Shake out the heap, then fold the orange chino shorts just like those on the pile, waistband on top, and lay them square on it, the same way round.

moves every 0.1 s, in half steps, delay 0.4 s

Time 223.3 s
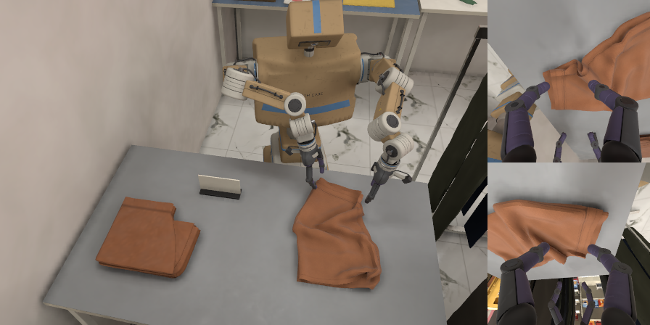C548 R557765467530594485545500589062t500461646i500539647e487689505 L600766450488599506455500411062t500540646i500461647e615695506

hold
hold
hold
hold
hold
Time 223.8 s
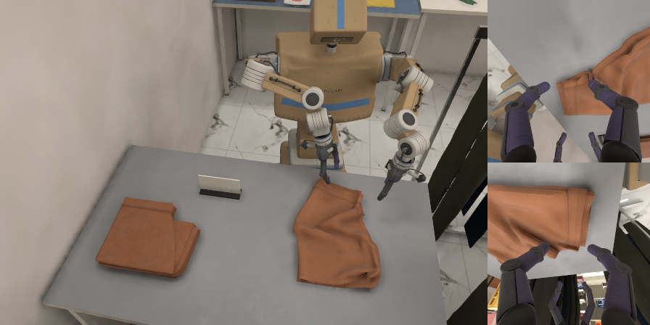C548 R569765471529594483551500586062t500461646i500539647e503689515 L611766452488599507449500414062t500540646i500461647e630696506

hold
hold
R496504507499500502500 L491504513501500503500
R494512515500498504500 L481514524501498507500
R493522521501498507500 L469524534503498511500
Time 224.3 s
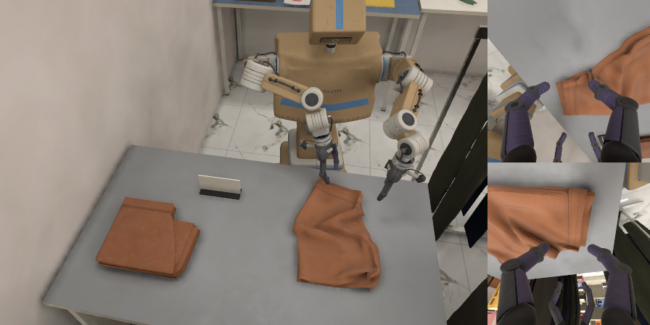C548 R569765471529594483551500586062t500461646i500539647e503689515 L610766452488599507449500414062t500540646i500461647e631696506

R491528527501498507500 L464530540506498514500
R489534530500498509500 L455536547507498517500
R488536532502496510500 L452536549506498519500
R491534531502496510500 L453534548504496518500
R490532528500498509500 L456530542504496518500
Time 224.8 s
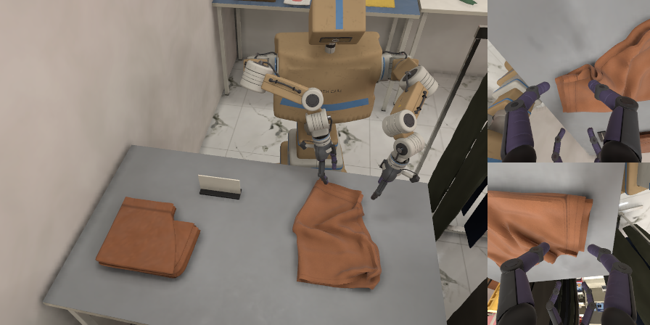C548 R567769473526595483550501587062t500461646i500539647e503689515 L605769456483598509450499413062t500540646i500461647e635695506

R492524525501498507500 L464524535503498515500
R493518519502498505500 L473518526503500511500
L485508517
R497502505 L494502508
hold
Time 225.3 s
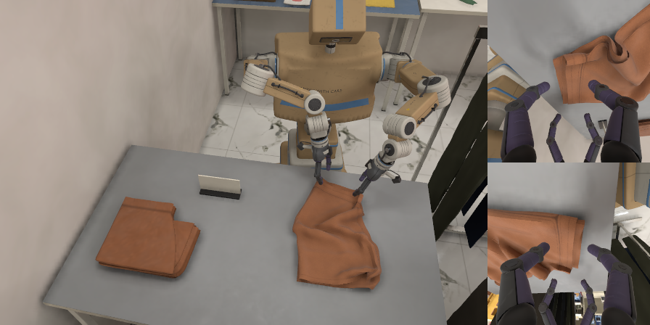C548 R564778480519597484548505588062t500461646i500539647e504692514 L593778466468594512453495412062t500540646i500461647e648702503

hold
R501516503 L501516503
R501534503 L501534503
R499542502 L504544502
R497538501 L504540500
R499532502 L510532498
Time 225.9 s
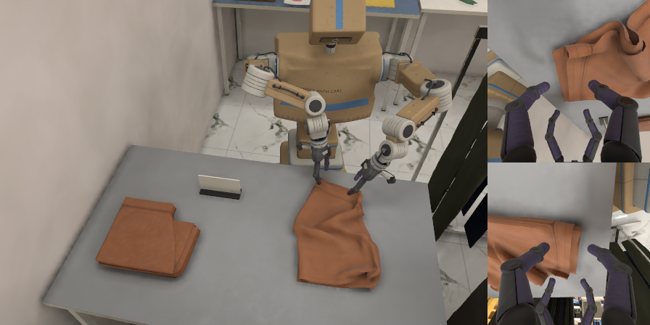C548 R564780482518597485547505588062t500461646i500539647e504693513 L590780469465593514453495412062t500540646i500461647e651705502

R501524503 L511524497
R501518503 L510518498
R499514502 L506514501
R498510504 L504508502
R496508503 L502508501
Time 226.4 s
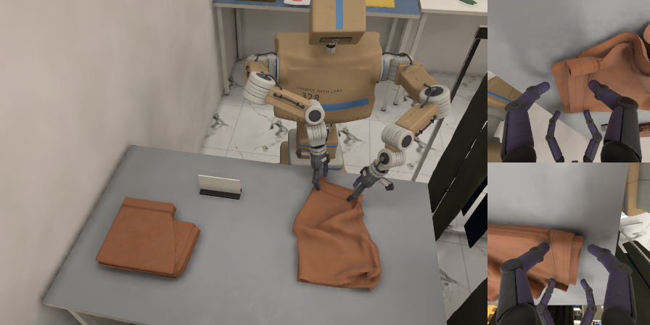C548 R564790482518597485547505588062t500461646i500539647e505699511 L591790468465593514453495412062t500540646i500461647e652711500

Lt500499500
R497506501 L502508501
hold
Li500499502
Ri500501501 Lt500499501
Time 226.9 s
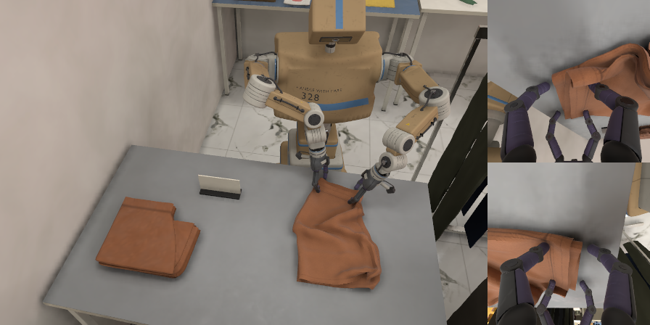C548 R564793482518597485547505588061t500460646i500538646e505701510 L593793468465593514453495412062t500540646i500461646e652713500

R497504501502500501500 L502508501502500496500
R497504501504500497500 L502506501505500496500
L502506501505500496500t500499500
Ri500501501
L503506504i500499501
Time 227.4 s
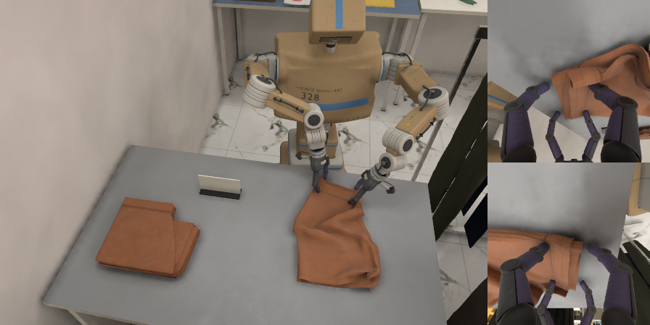C548 R564793482518597486547504588062t500460646i500538646e505701510 L593793468465592515453496412062t500540646i500461646e651713500

R498502504502500501500
Rt500499500
Ri500501500
Rt500505500i500495500 Lt500495500i500505500
hold
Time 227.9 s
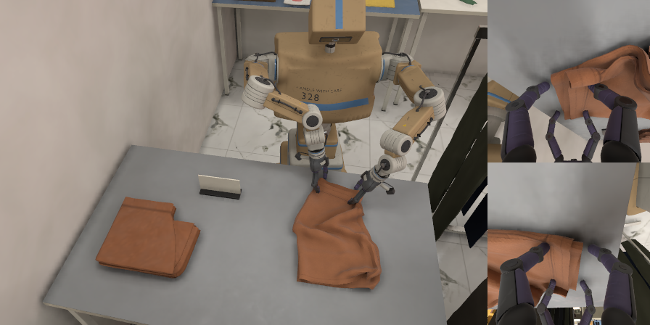C548 R564793482520597487547502588062t500461646i500539647e504702510 L593793467466593517453499412062t500539646i500461647e648712500

Li500505499
Rt500505500i500495500 Lt500495500
Rt500505500i500495500 Lt500495500i500505500
Rt500505500i500495500 Lt500495500i500505500
Rt500505500i500495500 Lt500495500i500505500
Rt500505500i500494500 Lt500495500i500505500
Rt500505500 Lt500495500i500505500
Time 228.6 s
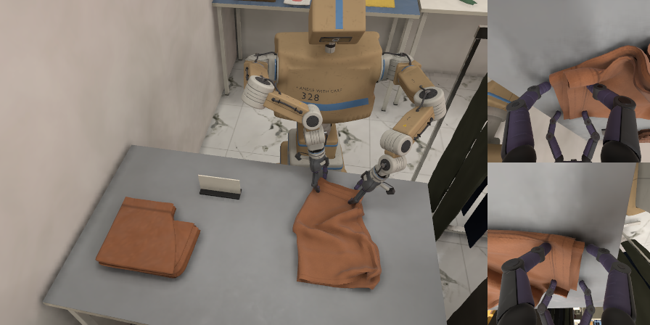C548 R564793482520597487547502588056t500464646i500537647e504702510 L593793467466593517453499412056t500537646i500464647e648712500

Rt500501500i500494500 Lt500499500i500505500
R500504504i500494500 Li500505500
Rt500499500i500494500 Li500505500
Ri500494500 Li500505500
Ri500494500 Li500505500
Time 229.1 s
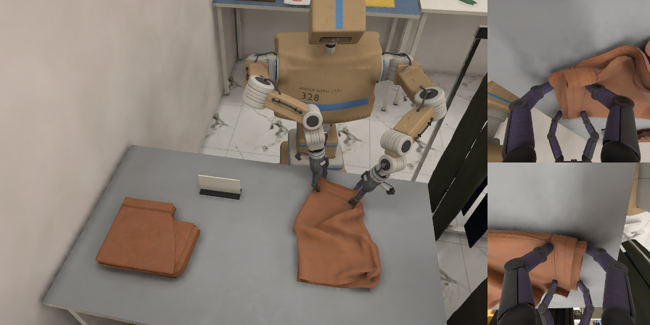C548 R564793482519597487547502588047t500467646i500531647e504702510 L593793467466593516453498412049t500534646i500468647e648712500

Ri500494500 Li500505500
Ri500494500 Li500505500
Ri500494499 Li500505500
Ri500494499 Li500505500
Ri500494500 Li500505500
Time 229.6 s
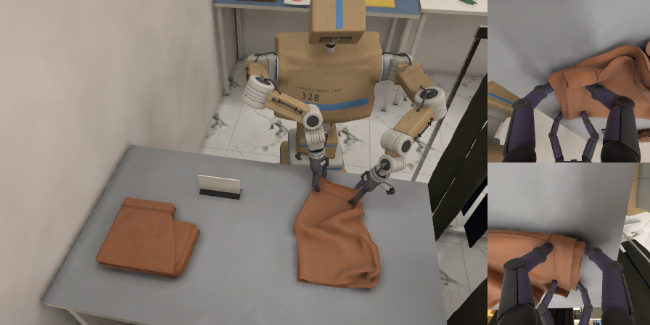C548 R564793482519597487547502588040t500466646i500524647e504702510 L593793467466593517453499412044t500535646i500474647e648712500

Ri500495500 Li500505500
Ri500495500 Li500505500
Ri500494499 Li500506500
Ri500494499 Lt500499500i500506500
Ri500494500 Li500506500
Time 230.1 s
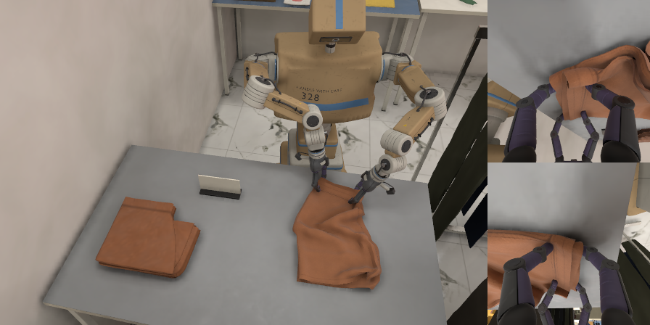C548 R564793482519597487547503588033t500467646i500517647e504702510 L593793467466593517453499412039t500535646i500479647e648712500

Ri500495500 Li500506500
Ri500495500 Lt500499500i500506499
Ri500494499 Li500507499
Ri500494499 Li500507499
Ri500494499
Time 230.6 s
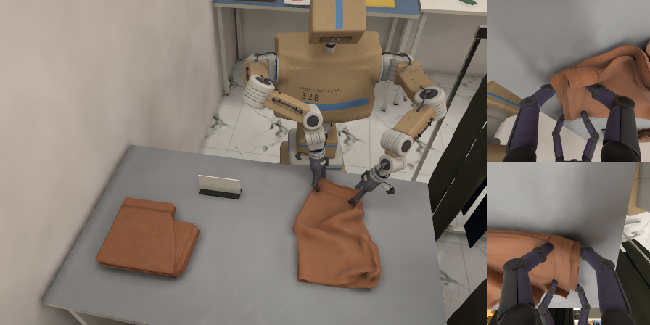C548 R564793482519597487547503588028t500467646i500511647e504702510 L593793467466593517453499412035t500535646i500484647e648712500

Ri500494500 Li500505500
Ri500494500 Li500505500
Rt500506499i500492496 Li500506500
Rt500518496i500478487 Lt500500501i500506499
Rt500528491i500467475 Li500507499
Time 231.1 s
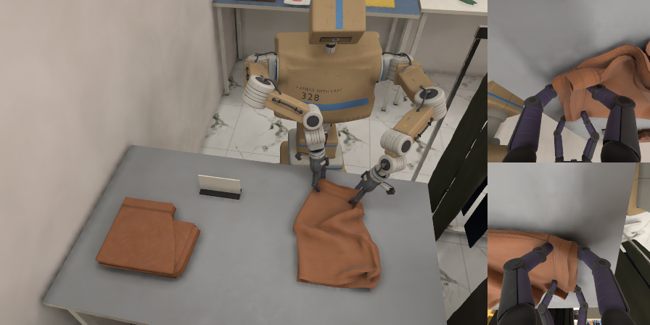C548 R564793482519597487547503588023t500466646i500506647e504702510 L593793467466593517453499412028t500535646i500491647e648712500

Rt500529490i500469476 Lt500495499i500508496
Ri500473479 Lt500483496i500522488
Lt500473492i500532477
Lt500471491i500532476
Rt500525491i500473479 Lt500475491
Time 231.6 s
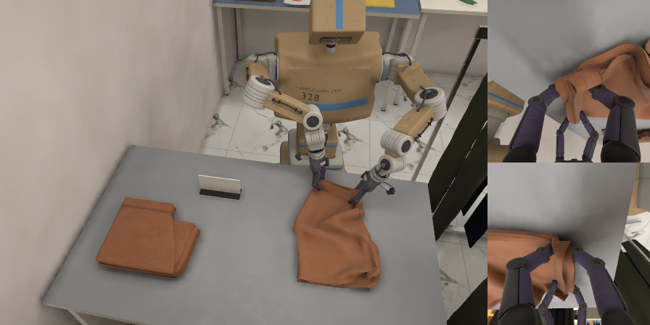C548 R564793482519597487547503588003t500474644i500493641e504702510 L593793467466593517453499412023t500535646i500496647e648712500

Li500527480
Lt500476491
Rt500525490 Li500527479
Ri500472478 Li500527479
Lt500475491
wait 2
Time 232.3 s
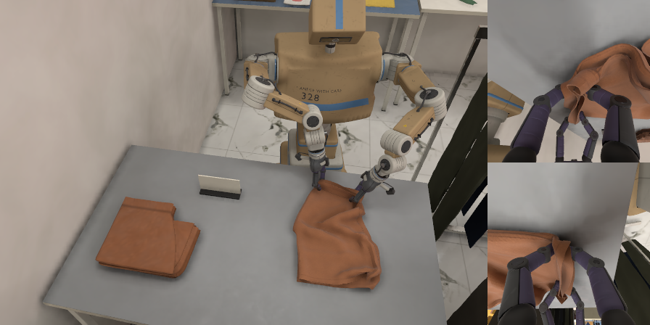C548 R564793482519597487547502588002t500475645i500493642e504702510 L593793467466593517453499412002t500526644i500508642e648712500

hold
hold
R500500504 L502502505
hold
hold
hold
hold
L503500504
hold
hold
L502502505i500528478
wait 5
R496490503499500502500e505492503 L501492503500500500500
R496478500e503482506 L500480500497500501500
R496464495496500503500 L497464496495498502500
R493452492494500503500 L494452495494498503500
R493444492491500504500t500523491i500475481 L493444492491500504500
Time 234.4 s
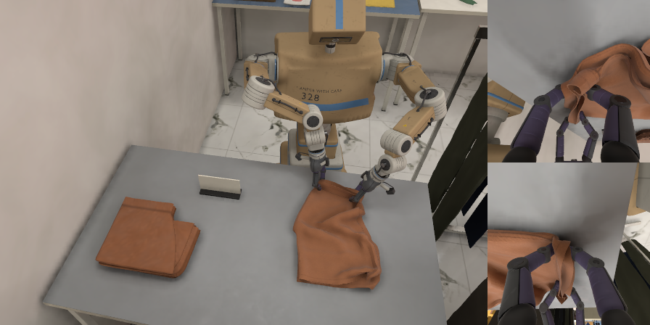C548 R564793482519597487547502588002t500475645i500493642e504702510 L593793467467593517453499412002t500526645i500508642e648712500

R491442491491500504500t500516495i500482489 L493442492491500504500t500480493i500521485
R494444490491500504500t500510498i500490495 L493444492491500504500t500487496i500514492
R493450492494500503500 L494450495494500503500t500490498i500510495
R495458493494500503500t500511497i500489494 L494456495494500503500
R496468495t500512497 L495468497495500504500t500489497
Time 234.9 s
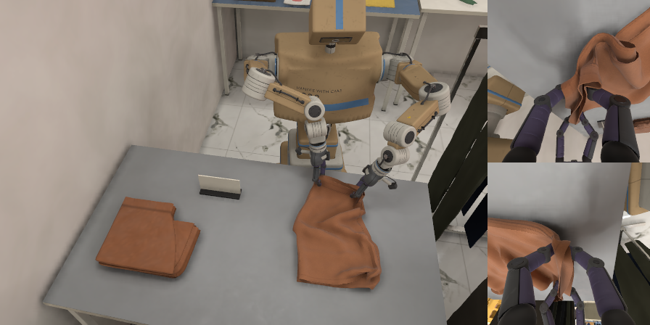C548 R563783479516597482547508588002t500475645i500493642e505695512 L591783465464593511453492412002t500526645i500508642e650708501

R498482499 L498482499t500485495i500514491
R499492502 Lt500482494i500517488
Rt500512496 Lt500479493i500520485
Lt500477491i500523482
L500496504498500499500t500474490i500526479
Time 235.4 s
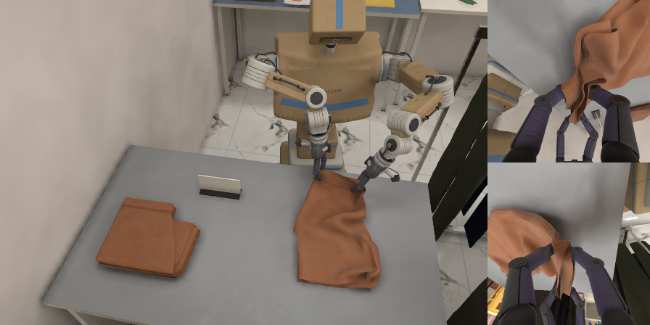C548 R561772477514596477547514587003t500474646i500494643e505688516 L590773463461592506454486413003t500527646i500508643e652702503

Lt500473489i500528477
hold
hold
hold
R497482494495498502500 L497484494496498503500
R492466485491498504500 L495466484491498504500
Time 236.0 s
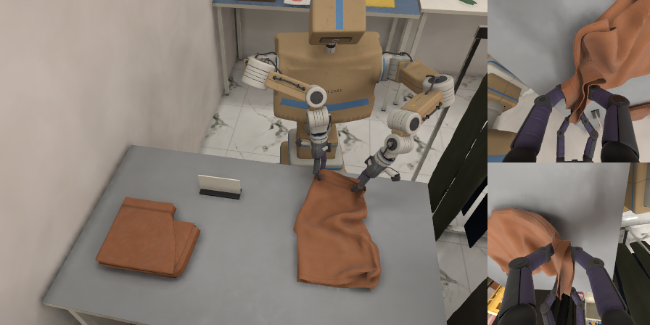C548 R561772477514596478547514587003t500474646i500494643e505687516 L590772463461592506453486413002t500526646i500508642e652701503

R489444474485498508500 L491444475486496506500
R484432469481496510500 L489430469482496509500
R484420467478494511500e513458532 L487420468479494510500
R481414468478494511500e513456536 L485416472478494511500
R481410472477494510500 L486410479476494512500
R480408478476494512500 L489408487476494512500
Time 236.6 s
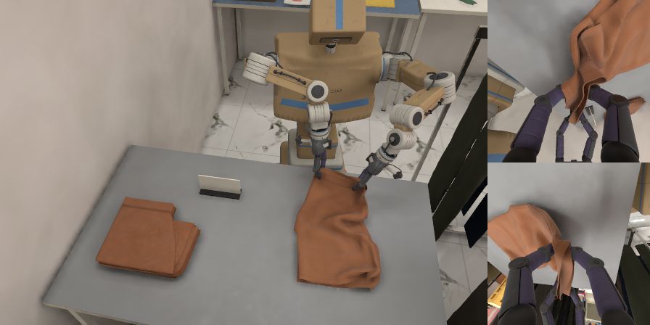C548 R560764472511595470545522587003t500474646i500494643e506684518 L589765458458591499456478413002t500526646i500508642e652699504

R480408483474492511500 L488408496475492509500i500527478
R477406488474490511500 L487406504474490511500
R475406492474490511500t500515495i500485491 L485406508474488511500
R474406493474490511500t500514496i500486492 L482406509474488511500
R471404494472490510500t500515495i500485491 L479406510474488511500
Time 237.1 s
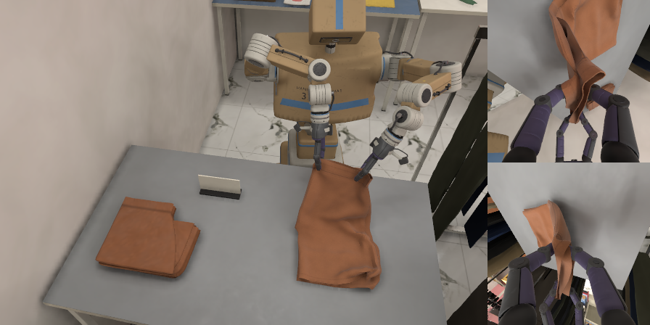C548 R555743464504588453536543583003t500474646i500494643e508673527 L585743452450584479463458417001t500526646i500508642e656691508

R471406499473490509500t500518494i500482488e479470545 L478406511474488511500
R472404501472490510500t500521492i500478485 L478404511472488510500
R474406507474488511500t500523490i500475481 L478404511473488509500
R476408508476488508500t500526489i500472478e467490525 L480406512476488508500e483462529
R476408508478490504500t500527488i500471477 L480408512479488505500e476460533
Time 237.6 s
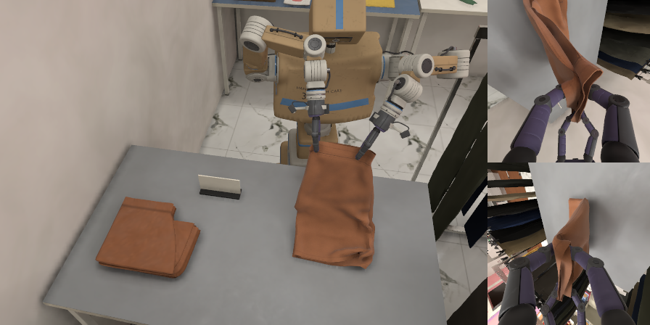C548 R549719461502575434524564573002t500475646i500494643e504664538 L581719452446572456476437427001t500526646i500508642e661683514

R475408509478490502500 L480408517480490503500
R476406512480490503500e468494526 L482406522480488503500
R477406515480490503500e468498517 L483408527479488505500
R477408515480490503500 L484408530479488505500
R477406515478488504500 L485406533478488504500
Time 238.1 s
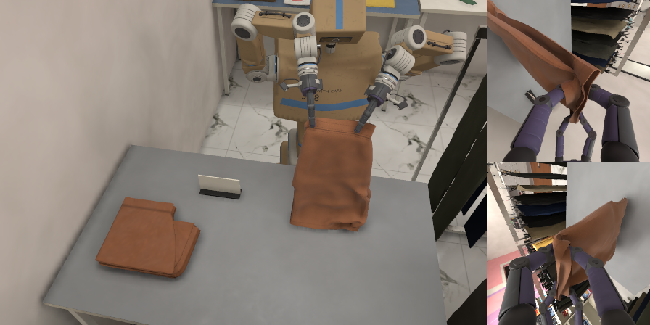C548 R543695462505560420513579560001t500475646i500493643e497659548 L575695455447557437487421440001t500526646i500508642e658674522

R478408516478490502500e471502517 L484408535478488502500
R479414518480490503500e476502512 L486414536480488503500
R480422517483492502500i500472477 L488422532483488502500
R485434515483492502500 L492434528485490503500
R489450512488494501500 L495452522489492503500
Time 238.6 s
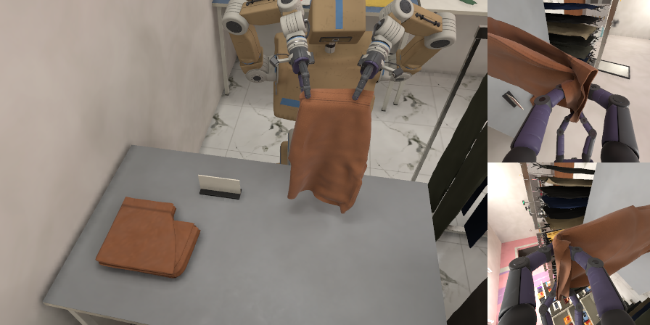C548 R537671465512545412504589546001t500475646i500493643e489657556 L570672461452542423495411454001t500526646i500508642e650664532

R495472506 L500472513
R498488504 L504488505497498501500
hold
R501498503498500499500
hold
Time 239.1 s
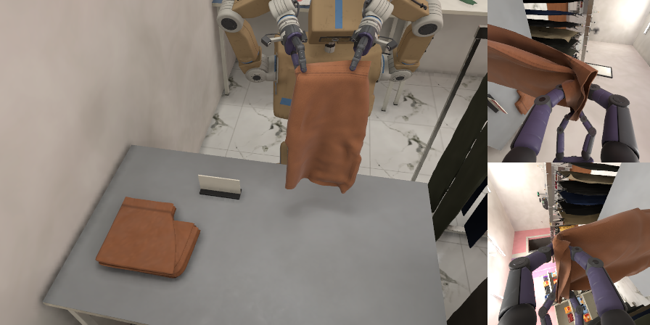C548 R534655468517534408500594535001t500475646i500493643e484657560 L567655468457531415500406465001t500526646i500508642e642658542

R499498502
hold
hold
hold
hold
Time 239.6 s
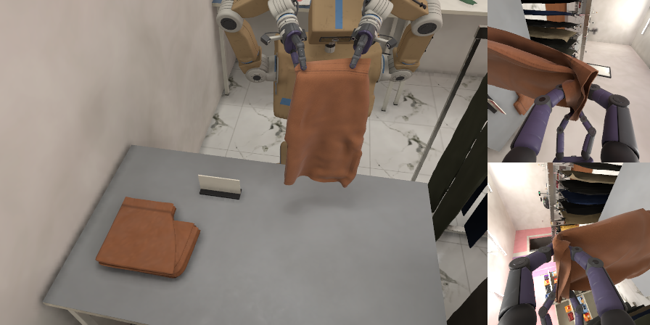C548 R534654468518533407500594534001t500475646i500493643e484657560 L567655468457531415500406466001t500526646i500508642e641658543

hold
hold
hold
hold
hold
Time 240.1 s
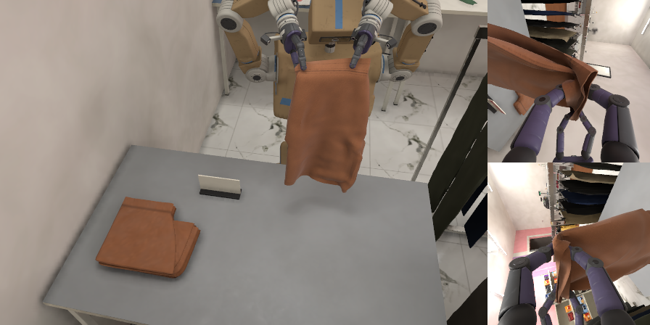C548 R534654468518533407500594534001t500475646i500493643e484657560 L567655468457531415500406466001t500526646i500508642e641658543

hold
hold
hold
hold
hold
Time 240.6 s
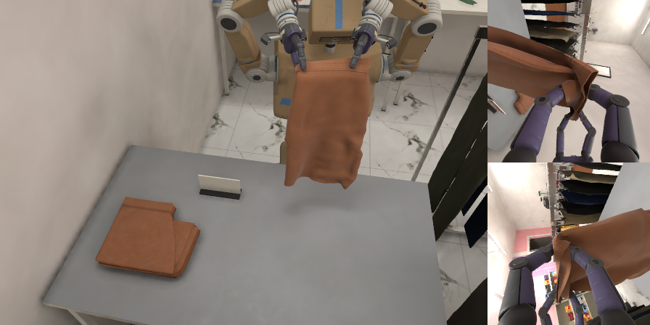C548 R534654468518533407500594534001t500475646i500493643e484657560 L567655468457531415500406466001t500526646i500508642e641658543

hold
hold
hold
hold
hold
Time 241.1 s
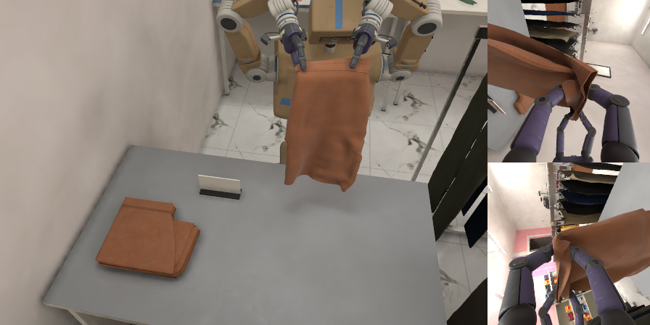C548 R534654468518533407500594534001t500475646i500493643e484657560 L567655468457531415500406466001t500526646i500508642e641658543

hold
hold
hold
hold
hold
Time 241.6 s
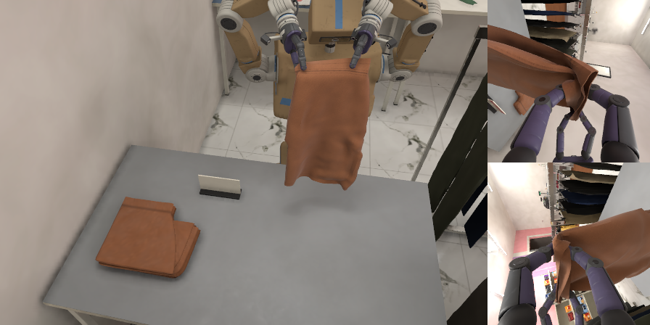C548 R534654468518533407500594534001t500475646i500493643e484657560 L567655468457531415500406466001t500526646i500508642e641658543

hold
hold
hold
hold
hold
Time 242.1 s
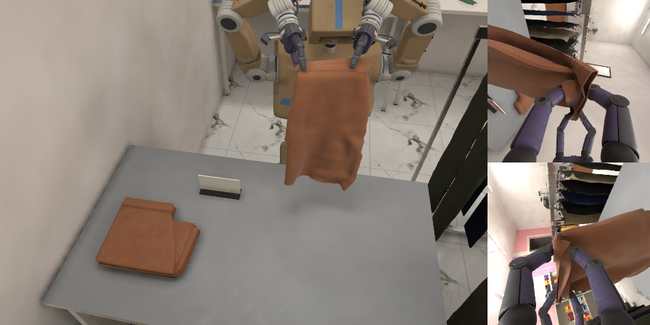C548 R534654468518533407500594534001t500475646i500493643e484657560 L567655468457531415500406466001t500526646i500508642e641658543

R499502493500498500500 L502502496500496500500
R496504482499494502500 L499506493500492500500
R492510471499490502500e480520465 L494510486500488500500
R490512463498488499500e473526457 L491512482499484502500
R489516456498486499500e472528454 L490516481499482502500
R489516452497484501500e472532454 L490516481497480501500
R491516452499482502500e476532456 L490516481497480501500
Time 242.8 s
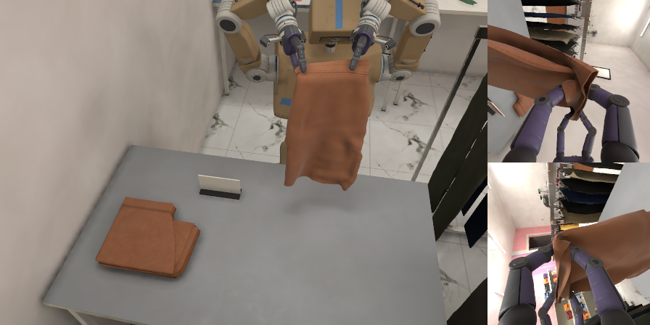C548 R533655466520533408498594534001t500475646i500493643e483658559 L566656467460531414501406466001t500526646i500508642e640658543

R491516452499482502500 L490516481499480502500
R492514455497484501500 L490516481499480502500
R493514458497486501500 L491514482499482502500
R493510465497488501500 L494510486497486501500
R496508473497492501500 L498508490497490501500
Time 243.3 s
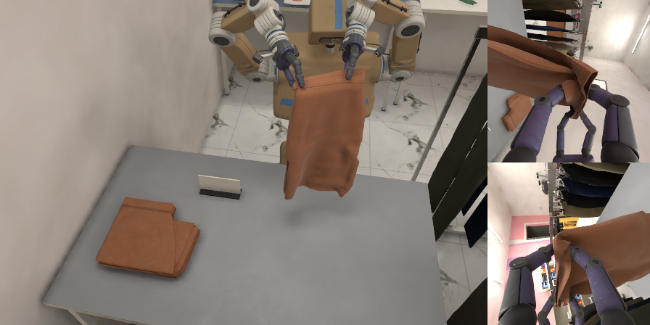C548 R531659454532533411492594533001t500475646i500493643e477665549 L563660462473529408507406468001t500526646i500508642e628660544

R500504487500496500500
L506500501500496500500
hold
R500500500
hold
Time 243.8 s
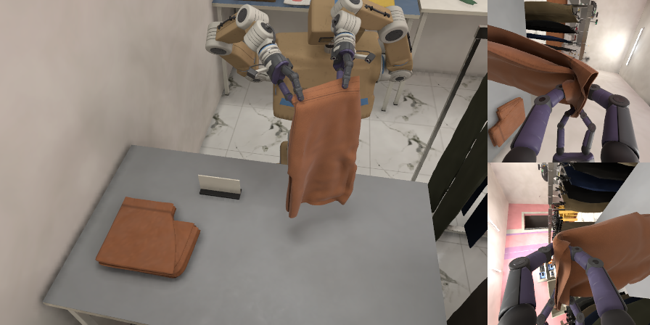C548 R529662445541532414488595530001t500475646i500493643e474670543 L560663457484528405511405470001t500526646i500508642e616664544

hold
hold
hold
hold
hold
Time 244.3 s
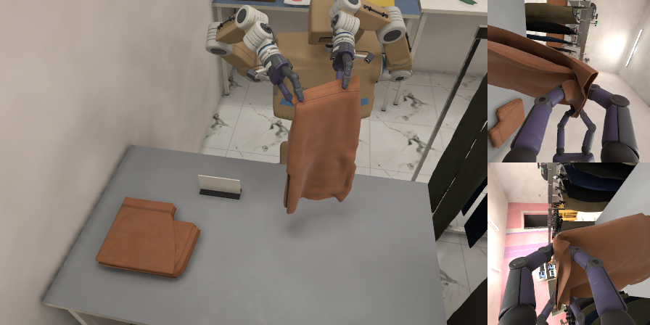C548 R529662445541532415488595530001t500475646i500493643e474670542 L560663457485528405511405470001t500526646i500508642e614664545

hold
hold
hold
hold
hold
